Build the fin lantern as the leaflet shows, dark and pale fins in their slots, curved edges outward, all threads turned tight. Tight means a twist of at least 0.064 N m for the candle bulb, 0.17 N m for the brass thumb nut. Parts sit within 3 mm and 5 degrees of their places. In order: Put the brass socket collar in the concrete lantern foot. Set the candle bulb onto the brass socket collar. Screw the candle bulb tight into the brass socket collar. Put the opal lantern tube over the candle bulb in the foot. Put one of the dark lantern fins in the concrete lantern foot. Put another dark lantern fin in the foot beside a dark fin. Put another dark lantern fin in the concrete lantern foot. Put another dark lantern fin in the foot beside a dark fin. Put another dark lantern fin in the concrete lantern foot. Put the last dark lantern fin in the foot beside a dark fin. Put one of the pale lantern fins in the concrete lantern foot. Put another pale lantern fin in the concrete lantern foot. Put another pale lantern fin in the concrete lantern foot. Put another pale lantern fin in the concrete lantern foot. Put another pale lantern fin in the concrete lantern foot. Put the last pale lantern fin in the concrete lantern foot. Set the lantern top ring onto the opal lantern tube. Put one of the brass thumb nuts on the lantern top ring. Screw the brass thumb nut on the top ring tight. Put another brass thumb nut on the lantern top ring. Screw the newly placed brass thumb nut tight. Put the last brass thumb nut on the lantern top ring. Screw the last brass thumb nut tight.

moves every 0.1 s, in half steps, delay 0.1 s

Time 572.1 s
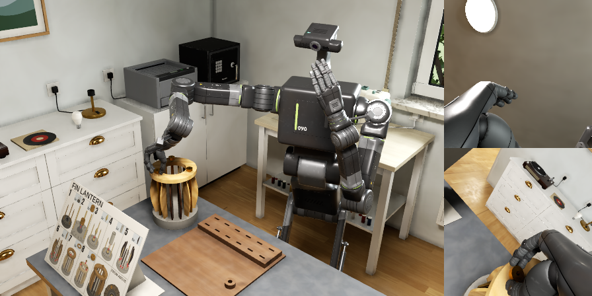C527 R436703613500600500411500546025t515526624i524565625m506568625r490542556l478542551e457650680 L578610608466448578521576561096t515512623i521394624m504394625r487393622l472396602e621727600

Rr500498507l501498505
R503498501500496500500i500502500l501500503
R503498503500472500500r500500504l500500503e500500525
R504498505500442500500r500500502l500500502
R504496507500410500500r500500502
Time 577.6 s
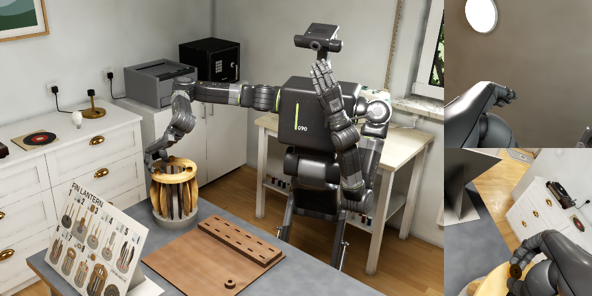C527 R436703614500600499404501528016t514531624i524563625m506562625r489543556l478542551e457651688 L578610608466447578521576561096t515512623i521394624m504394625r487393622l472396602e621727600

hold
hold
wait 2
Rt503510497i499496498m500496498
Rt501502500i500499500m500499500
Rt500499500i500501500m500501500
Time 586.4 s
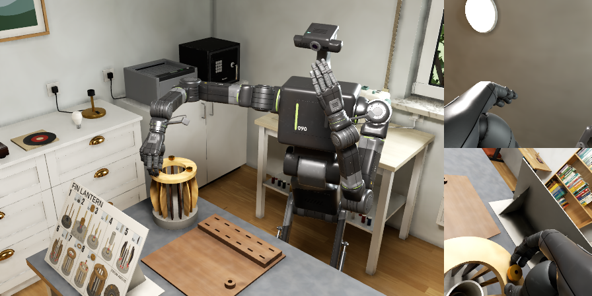C527 R436703614500600500481500402032t515523625i524570625m506570625r490540566l479539559e462658712 L578610608466448578521576561096t515512623i521394624m504394625r487393622l472396602e621727600

R502498499500404500500
R502498499500396500500e480470422 Le498498501
R502498499500388500500
R501494497498382501500
R504498499500380500500
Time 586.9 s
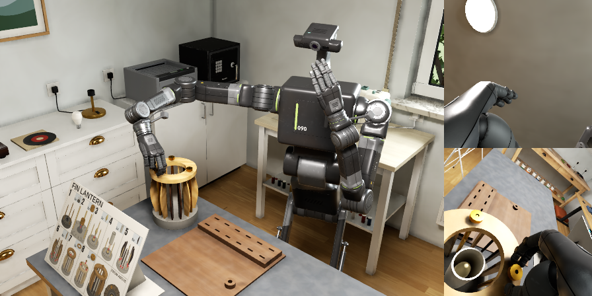C527 R436703614500600500564500423032t515523625i524570625m506570625r490540566l479539559e458653696 L578610608466448578521576561096t515512623i521394624m504394625r487393622l472396602e621727600

R504498499500390500500e499486380
R502498499502410499500t500504500i499499500m500498500
R503498501503446501500t500506500i499496500m500495500
R503498503503476501500t500506500m500495500
Rt500506500i500496500m500495500
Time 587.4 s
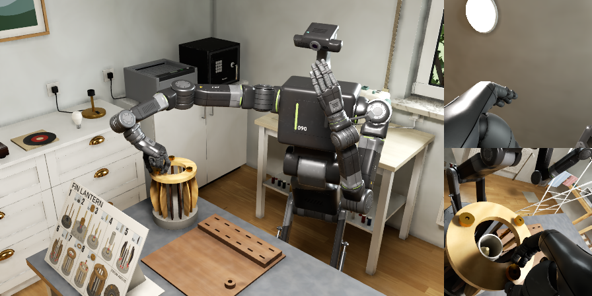C527 R436703614500600499600500495028t515526625i524569625m506568625r490540566l479539559e458650671 L578610607466447578521576561096t515512623i521394624m504394625r487393622l472396602e621727601

Rt500505500i500496500m500495500
Rt501500500m500495500
Ri500496500m500500499
Rt501505499i501500500m500498499
Rt501512497i500499499m500496498r500500498l500500499
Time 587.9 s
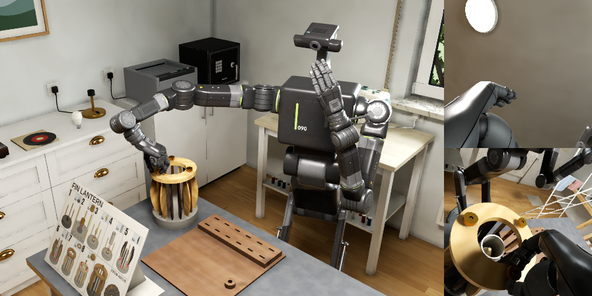C527 R436703614500600500600500498020t514528625i523563625m507563626r490540566l479539559e458650670 L578610608466448578521576561096t515512623i521394624m504394625r487393622l472396602e621727601

Rt501516496i499497499m499493498r500500497l500500497
R503498501500504500500t501513497m499494498
R504498501500528500500t502511497i499496499r500500497
R504498501498560501500t502511497i499495499m500494498r500500497l501501497e494500561
R504498501498592501500t502512497
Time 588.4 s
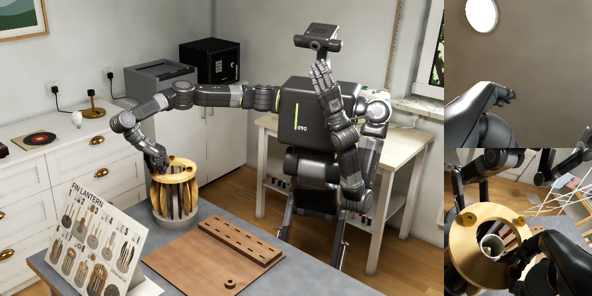C527 R436703614500600500600500491017t514531625i523564625m506562625r490540563l479539557e457650672 L578610608466447578521576561096t515512623i521394624m504394625r487393622l472396602e621727601

R505498502500610500500t501513496m500494498r500500497
R504498501500618500500t501514496i499495498r500500497l500500498
R504498501498618501500t502515495i499494498m500493497l500500498
R504498499498610501500r500501497
R504496499498602501500l500501498
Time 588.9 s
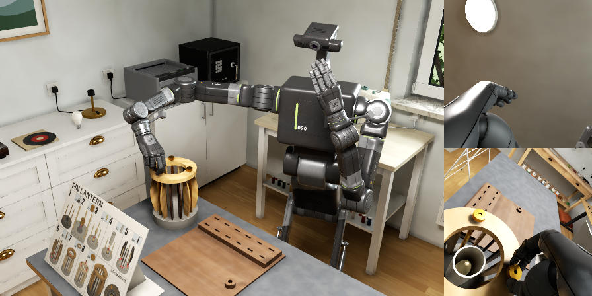C527 R436703614500600501553501415016t514531624i523563625m506562625r491540559l479540553e458654699 L578610608466448578521576561096t515512623i521394624m504394625r487393622l472396602e621727601

R503496497498596501500
R503498497498594501500r499501499
R503498497500592500500
R503496497500592500500
R503496497501594502500r500502499l500501500
